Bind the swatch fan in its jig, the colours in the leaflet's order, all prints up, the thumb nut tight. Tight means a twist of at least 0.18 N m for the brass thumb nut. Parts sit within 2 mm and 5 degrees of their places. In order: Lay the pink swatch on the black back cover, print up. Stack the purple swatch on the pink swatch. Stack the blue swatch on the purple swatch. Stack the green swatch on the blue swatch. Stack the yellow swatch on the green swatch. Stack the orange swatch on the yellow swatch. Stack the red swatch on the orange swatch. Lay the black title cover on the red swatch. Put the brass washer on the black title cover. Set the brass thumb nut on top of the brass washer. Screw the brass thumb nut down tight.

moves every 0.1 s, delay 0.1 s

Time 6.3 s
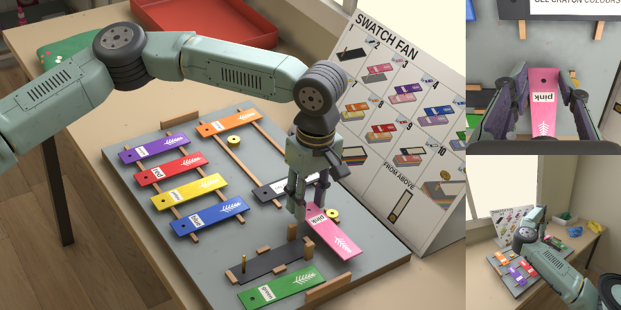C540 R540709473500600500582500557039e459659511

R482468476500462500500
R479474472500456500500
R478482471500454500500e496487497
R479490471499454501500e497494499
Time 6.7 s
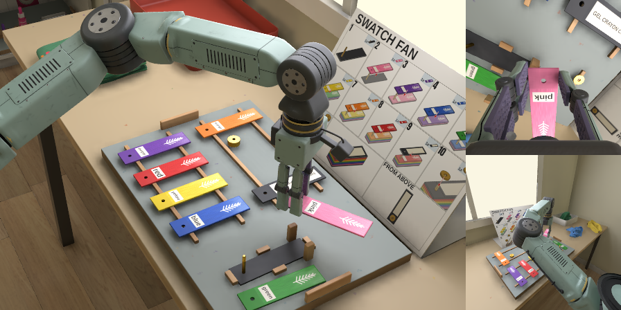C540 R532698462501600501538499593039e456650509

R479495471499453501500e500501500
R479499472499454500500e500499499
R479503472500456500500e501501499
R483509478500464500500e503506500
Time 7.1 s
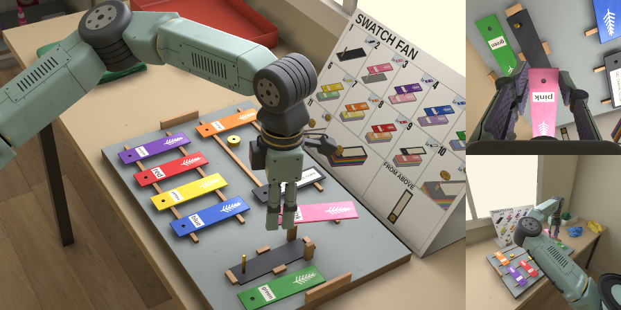C540 R524698450501600500474500596039e456650509

R488515483499473500500e504508501
R494517491499485500500
R498514497
R500508500
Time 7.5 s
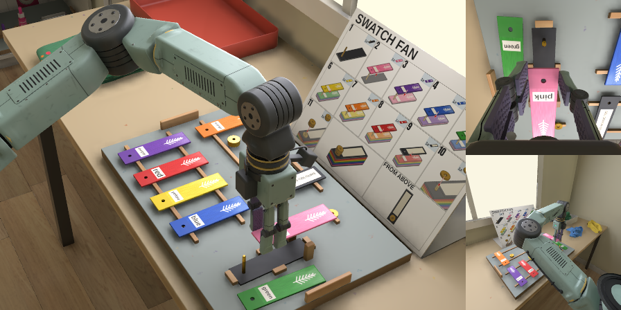C540 R520703445501600500450500587039e457652510

hold
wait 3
R499500499
R497501498
R494502496
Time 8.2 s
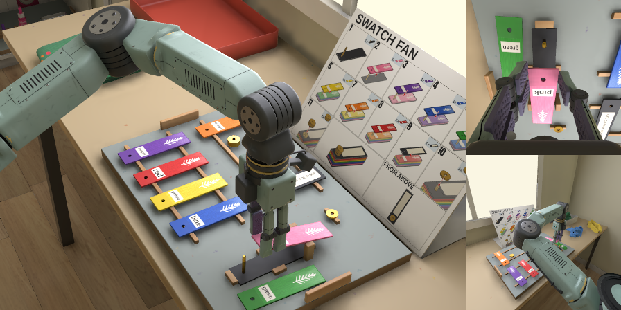C540 R520704445501600500450501587039e457652510

R491502495500501500500
R488503494
R487503493
R487503493500501501500
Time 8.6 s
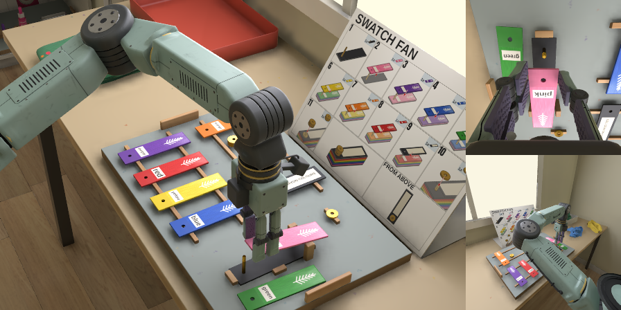C540 R517705443501600500451500587039e456652511

R488503493
R491503495
R494502496
hold
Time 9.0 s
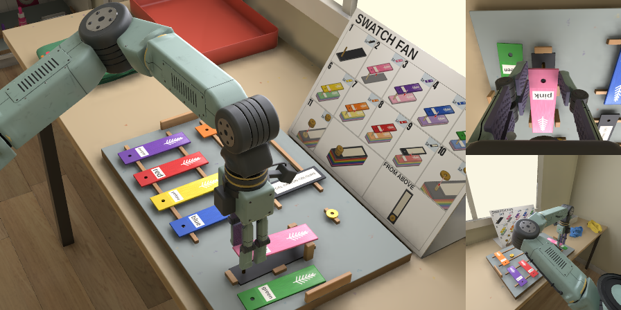C540 R512707441501600501452500587039e456652511

R498500499
hold
hold
hold
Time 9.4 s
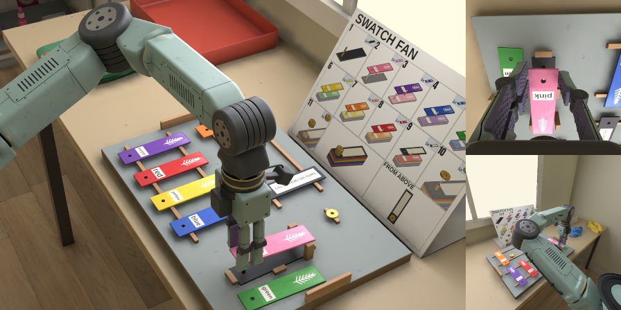C540 R511707440501600500452500588039e456652511

R500501500
hold
R500502500
R500504500
R500505500
R500500500
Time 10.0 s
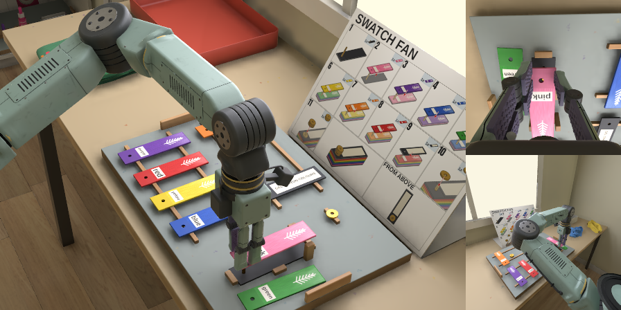C540 R511707440501600500452500588029e456652512

hold
hold
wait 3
R500500500e501504501
R500499500e502507502
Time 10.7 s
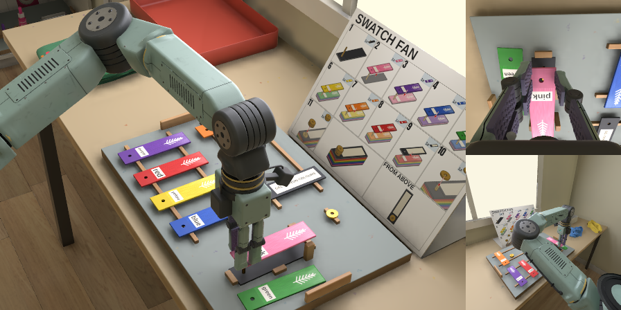C540 R511707440501600500452500588030e456652512

R501499499500499500500e504510501
R501499498500499500506e505509500
R501500498500499500500e503506500
hold
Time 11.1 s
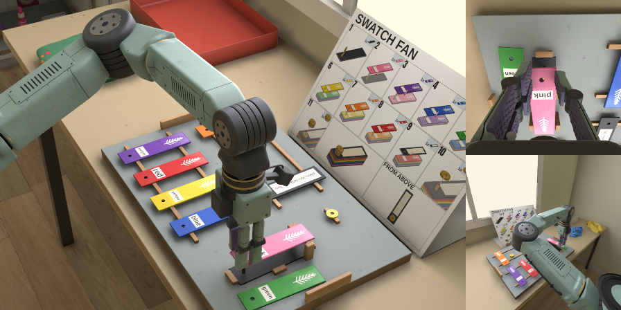C540 R511707440500600500451500587032e457656512

R501501499
R501501500
R500502500
R500502500
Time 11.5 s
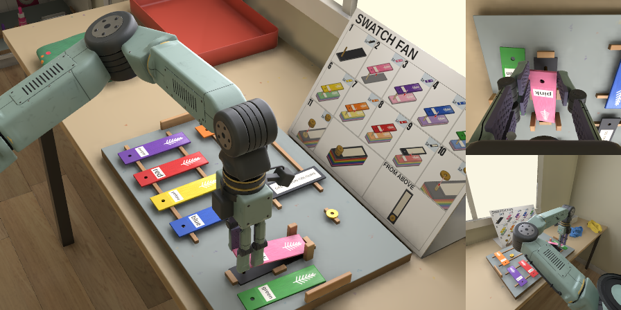C540 R511707440500600500450500587035e458656512

hold
hold
hold
R500497500
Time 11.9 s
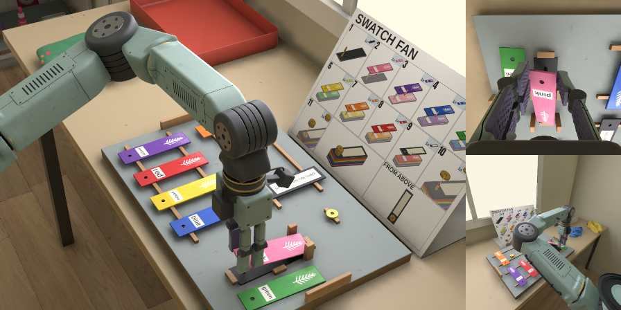C540 R511708439500600500450500587035e458656512

R500494501500499500515
R503494502498499503500
R507496504495499507500
R510501505493498511500
